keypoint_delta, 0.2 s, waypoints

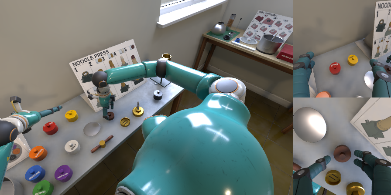R -178 644 485, 0 100 1, 1 -1 100, 54, tips 0 -36 146, 12 36 147, -12 35 147. L -419 493 366, -23 60 77, 96 0 29, 126, tips 0 75 145, 12 -74 147, -12 -74 147. Base. Camera 691, 3 73 68, 100 -5 0

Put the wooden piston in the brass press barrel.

R500506499t500499500i500499500m500500500 L500500500
